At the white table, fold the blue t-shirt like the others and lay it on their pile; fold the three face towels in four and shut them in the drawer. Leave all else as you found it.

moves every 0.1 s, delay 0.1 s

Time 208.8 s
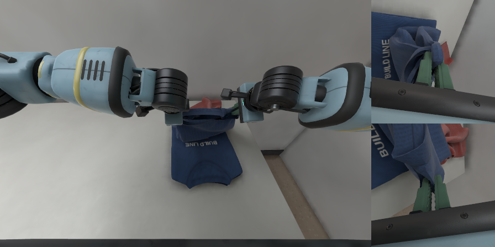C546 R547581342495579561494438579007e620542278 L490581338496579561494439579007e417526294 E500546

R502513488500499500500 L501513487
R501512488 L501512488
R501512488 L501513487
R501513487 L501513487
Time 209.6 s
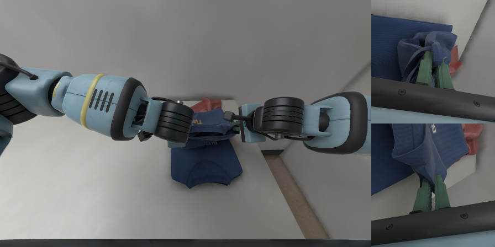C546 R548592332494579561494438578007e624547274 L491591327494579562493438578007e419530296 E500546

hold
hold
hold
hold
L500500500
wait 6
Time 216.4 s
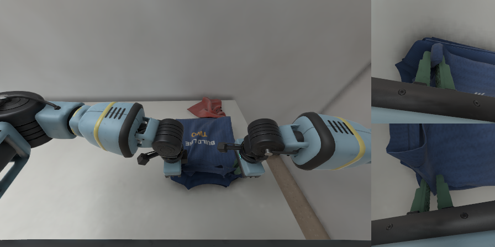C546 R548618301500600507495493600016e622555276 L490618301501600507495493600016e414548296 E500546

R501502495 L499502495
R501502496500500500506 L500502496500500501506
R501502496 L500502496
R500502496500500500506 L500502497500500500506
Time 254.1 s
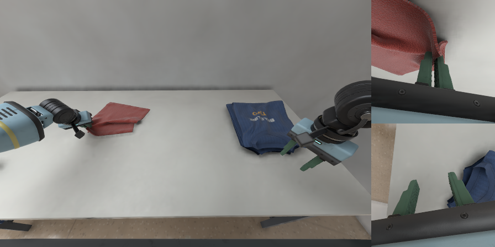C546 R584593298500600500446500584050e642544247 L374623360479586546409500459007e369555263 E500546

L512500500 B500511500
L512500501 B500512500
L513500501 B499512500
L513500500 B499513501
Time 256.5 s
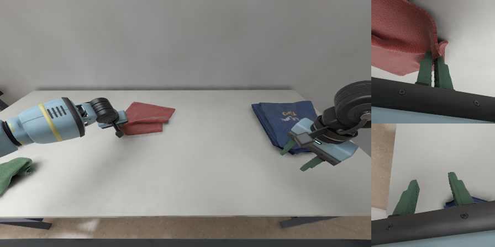C546 R584594298500600500446500584050e642544247 L415623362480586547408500460007e382557277 E500546

L518500501 B500517501
L519500500 B500517501
L518501500 B499517500
L518500501e510498508 B499518500
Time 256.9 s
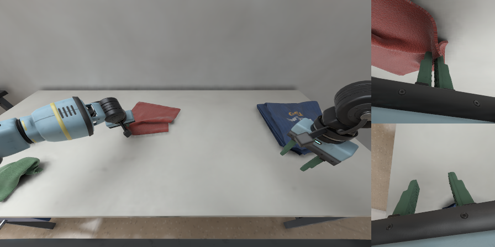C546 R584593298500600500447500584050e642544247 L423623362480586546408500460007e386558280 E500546

L518499501 B500518500
L517499500 B500517501
L516501500 B500516501
L518500500500501500500 B500516500
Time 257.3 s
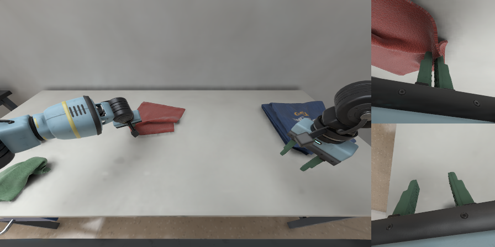C546 R584593298500600500446500584050e642544247 L430623363480586547408500460007e390557283 E500546

L517500501 B500516500
L516500501 B500516500
L516500500 B500515500
L515500500 B499515500
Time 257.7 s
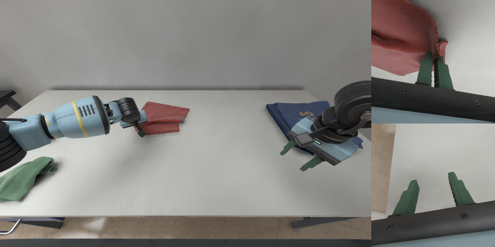C546 R584594298500600500446500584050e642544247 L437623363480586547408500461007e394558286 E500546

L515500500 B499514501
L514500500e510498506 B500514501
L514500500 B500514500
L514500501 B500514500
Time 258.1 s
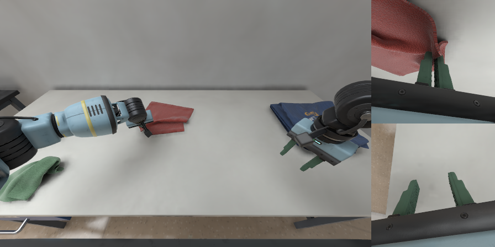C546 R584593298500600500446500584050e641544247 L444623363480586547408500461007e398558289 E500546

L513500500 B500513500
L512500500 B500512501
L513500501 B500511501
L512500500 B500510500
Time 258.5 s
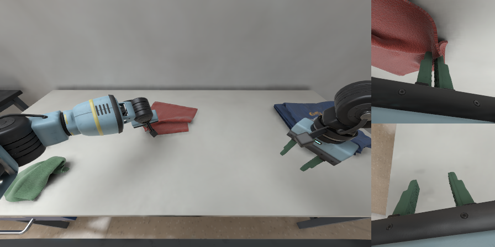C546 R584593298500600500446500584050e642544247 L449623363480586547408500461007e402559290 E500546

L511500500 B500510500
L510500500 B500510500
L509500500 B499510500
L509500500 B499509500
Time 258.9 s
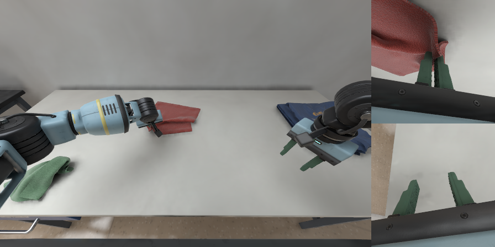C546 R584593298500600500446500584050e641544247 L454623363480586547408500461007e406560292 E500546

L509500500 B500508500
L507500500 B500507500
L507500501 B500506500
L506500500 B500505501
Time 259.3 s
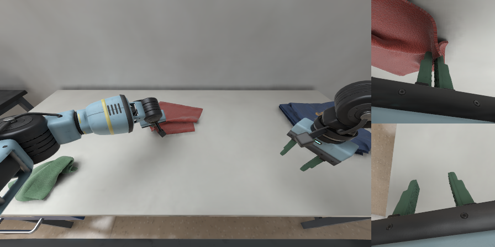C546 R584593298500600500446500584050e642544247 L457623363480586547408500461007e408560293 E500546

L505499500e504496502 B500505501
L504500500 B500504500
L503500500 B500504500
L503501500
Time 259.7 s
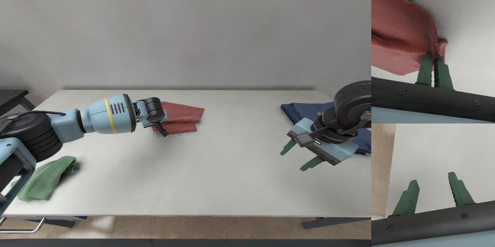C546 R584593298500600500446500584050e642544247 L460623364480586547408500461007e410559293 E500546

B500502500
L502500500
hold
hold
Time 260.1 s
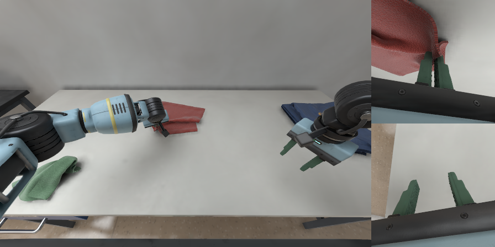C546 R584594298500600500446500584050e642544247 L461624364480586547408500461007e411560294 E500546

hold
L500500499
L501500497 B502501500
L501500495 B505501500
L501501494 B507501500
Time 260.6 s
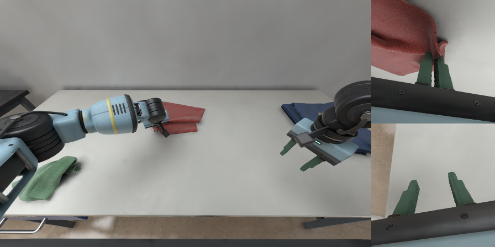C546 R584593298500600500446500584050e642544247 L461623363480586547408500461007e411560294 E500546

L501501493 B508502500
L502500491 B509502500
L502500489 B511503500
L503500488 B513503500
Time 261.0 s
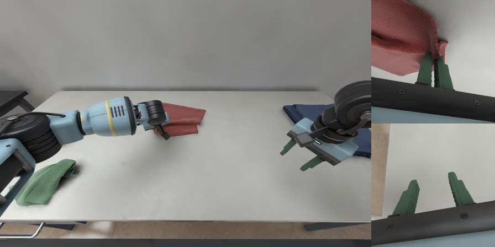C546 R584593298500600500446500584050e642544247 L462623359480586547408500461007e410560293 E500546

L503500487 B514503500
L503500486 B514503500
L504500485 B515503500
L504500484 B515504500
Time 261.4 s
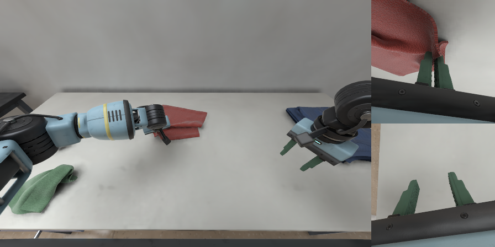C546 R584594298500600500446500584050e642544246 L463623353480586547408500461007e408560291 E500546

L503501484e497498499 B516504500
L503501484 B516503500
L503500485 B516503500
L504501485 B515503500
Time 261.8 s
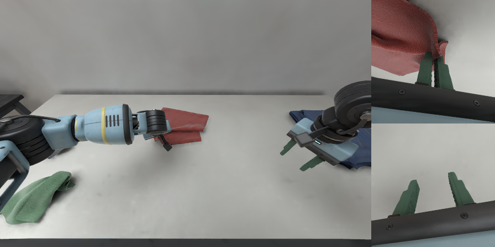C546 R584594298500600500447500584050e642544246 L465624346480586547408500461007e407560291 E500546

L503500486 B514503500
L503500486 B513503500
L503500487 B512503500
L503500489 B511503499
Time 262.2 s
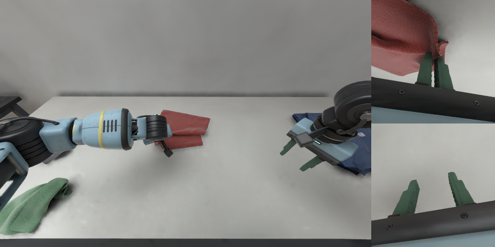C546 R584594298500600500446500584050e642544246 L466624340480586547408500461007e406561290 E500546

L502500490 B510503499
L501500492 B508502500
L501500494 B506501501
L501500496 B504501500
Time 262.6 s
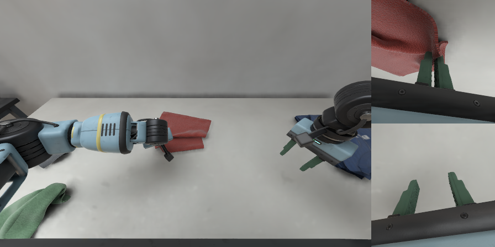C546 R584594298500600500446500584050e642544247 L467624336480586547408500461007e405562290 E500546

L501500497 B503500500
hold
hold
hold
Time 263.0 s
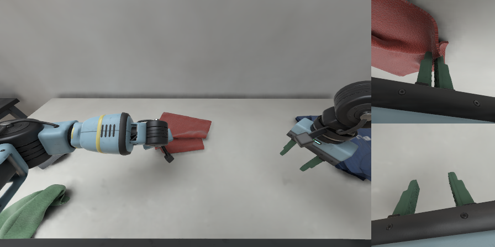C546 R584594298500600500446500584050e642544247 L467624336480586547408500461007e405562291 E500546

hold
hold
hold
R484504509500498500500 L500500500498499497500
R469508519500495500500 L500500500496497494500
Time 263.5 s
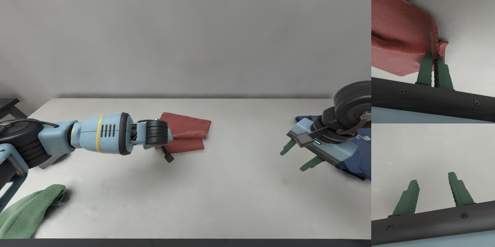C546 R584594298500600500446500584050e642544247 L467624336480586547408500461007e405562291 E500546

R461510524500494500500 L499501501496497493500
R461510523500494500503 L500501501496497493500
R462510522500494500500 L500500499496497493500
R462510522500494500500e472502537 L500499499496497493500
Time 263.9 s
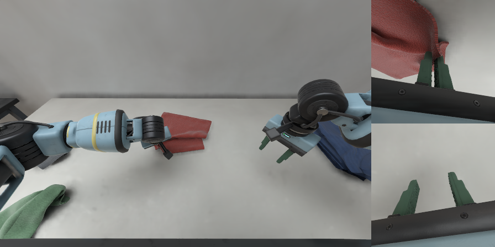C546 R570597307500600500440500580051e633545263 L467624336487590541410506457007e402563289 E500546

R462510522501494500500e470501534 L500500500495497494500
R462509523501494501500 L500500501495497494500
R463510522500494501500 L500500500496497493500
R463510522500494500500 L500500500496497493500
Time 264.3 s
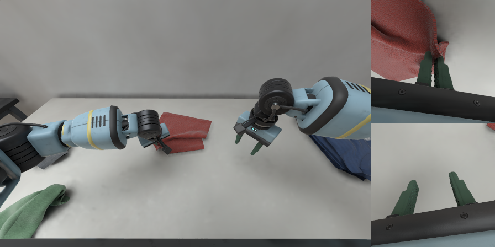C546 R553602317500600500433500574053e620547279 L467624336493594535413511452007e400564288 E500546

R462510522501494500500 L500500500496497493500
R462510523501494500503 L500500500496497493500
R462510523500494500500 L500500500496497493500
R463510522500495501500 L500499500496497493500
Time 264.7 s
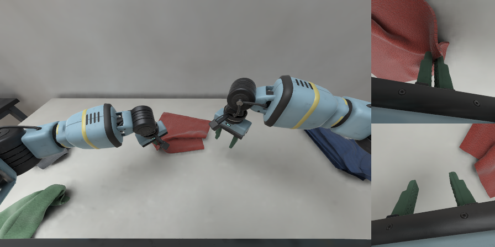C546 R537606326500600500427500568055e605549290 L467624336502596529417517448007e397565286 E500546

R471512516501497501500 L500500500496497494500
R481514511 L500501500496498495500
R486515509 L501502500497498495500
R486516509500500500500 L500502500497498495500
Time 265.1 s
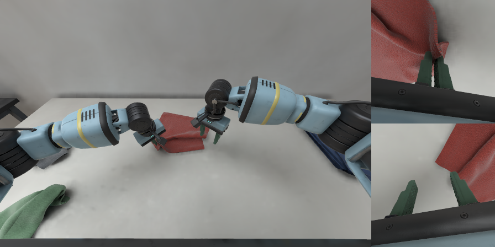C546 R525611333500600500423500564056e592552295 L467624336509597523420521443007e396566285 E500546

R486516508 L499502500497498495500
R485516508 L500501500497497495500
R485516509 L500501500497497495500
R487515508 L500501500497498495500e497499498
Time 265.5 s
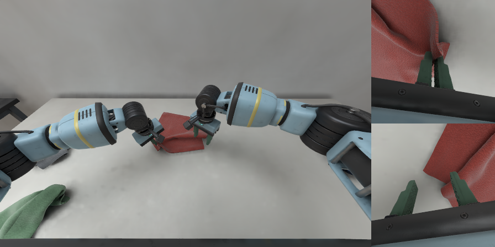C546 R518618337500600499423501564056e584556297 L467625336516597520424525440007e394567283 E500546

R492510505 L500501500498499497500
hold
hold
hold
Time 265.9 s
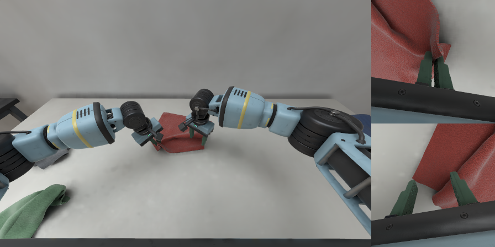C546 R515623339500600500423500564056e579558298 L467625336520597517427526437007e393567283 E500546

hold
R500509501500498500500
R501518501500496500500
R502523500500495500500
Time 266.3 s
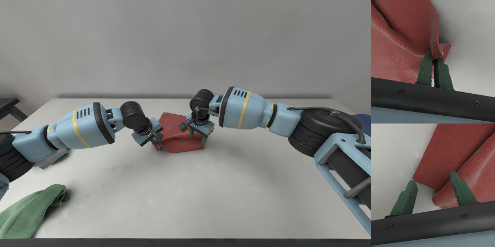C546 R515624340500600500423500563056e579559298 L467625336520597517426526437007e393567283 E500546

R502520501500495500500
R501512501
R501506499500499500497
R501506499
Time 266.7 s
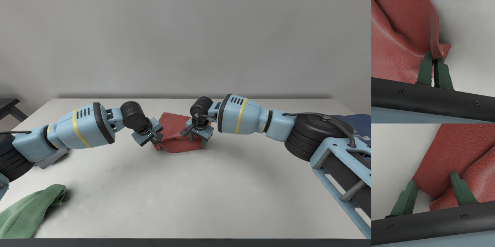C546 R515631340500600500419500558056e578562298 L467625336520597517426526437007e393567283 E500546

hold
R501505499499500499508
hold
hold
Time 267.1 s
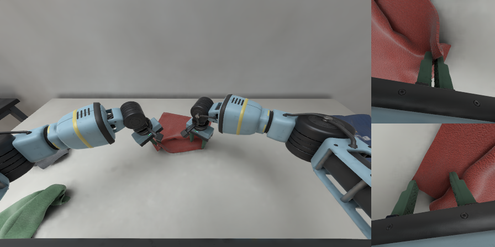C546 R515631340499600501419499558054e579563297 L467625336520597517426526437007e393567283 E500546

hold
R500504500499500500495
R499504501499500500490
R498504501
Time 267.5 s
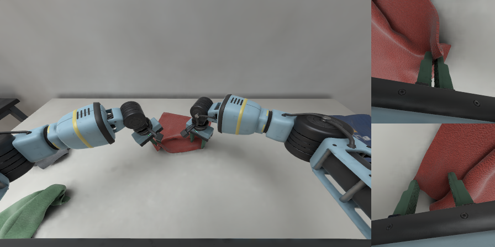C546 R515631340500600500418500558044e578563297 L467625336520597517426526437007e393567283 E500546

R498504501500500500494
R497504502
R497504502500500500495
R497504502
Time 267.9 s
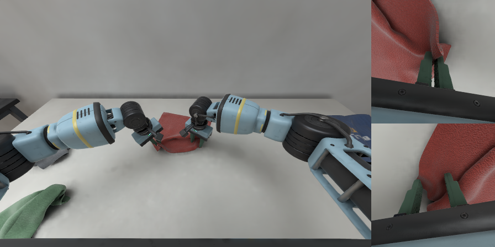C546 R514631341500600500418500558033e577563298 L467625336520597517426526437007e393567283 E500546

R498504501500500500495
R497504501
R497504501499500500495
R497504502
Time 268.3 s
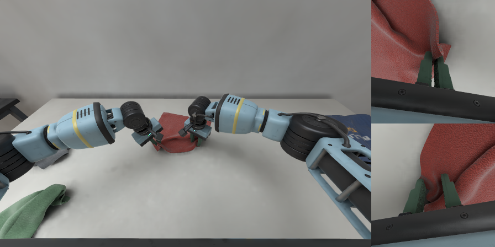C546 R513631342500600500418500558023e575563298 L467625336520597517426526437007e393567283 E500546

R498504502500500500495
R498504501
R497504501500501500491
R495504503499501500491
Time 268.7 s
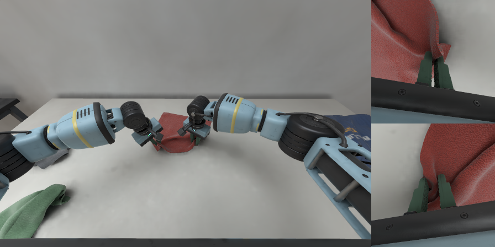C546 R512631342500600500418500558012e574563298 L467625336520597517426526437007e393567283 E500546

R495504503499500500495
R496504502
hold
R500504500
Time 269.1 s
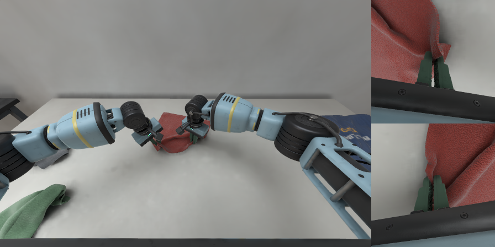C546 R511631344500600500418500558005e571563298 L467625336520597517426526437007e393567283 E500546

hold
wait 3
R501496498502502502500 L499496501499499500500
R503489497504503504500 L499492502499499501500
R504483496504504505500 L499489502499499501500
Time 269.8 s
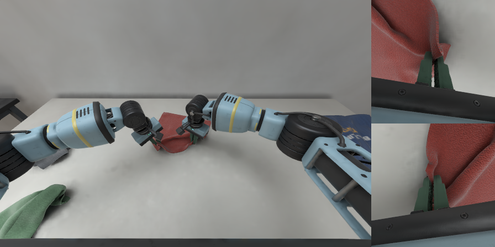C546 R511630343498600502419497559005e573562298 L467624336519597517427525437007e393567283 E500546

R504481495504504506500 L500489501498499501500
R504481496504503506500e522490497 L499489502498499502500
R504481497504503506500 L499490502499499502500
R503481496504504506500 L499490502499499501500
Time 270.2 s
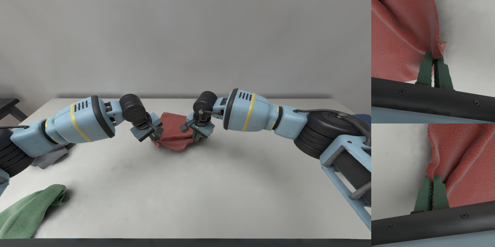C546 R513622341490599508423487562005e583559297 L466619337517597515427522435007e394564284 E500546

R503480495504504505500 L499488501499498501500
R504475494504504504500 L500479499500497500500
R505469493503504503500 L501471495502497498500
R505466492502503503500 L501466494503497498500
